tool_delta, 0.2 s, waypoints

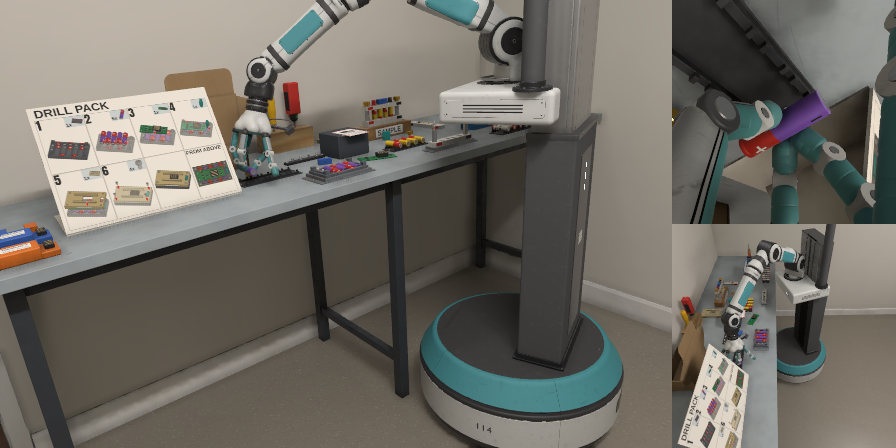R -267 313 1377, -26 95 -19, -76 -32 -56, 13, tips 0 -16 146, 97 -32 142, 7 11 146, -7 11 146, -100 -32 140. Base. Camera 1183, -3 34 94, 100 8 0

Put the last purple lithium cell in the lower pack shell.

R526476470505499501487t500513492i503499498m498491496r504489494l504501502 B500500500
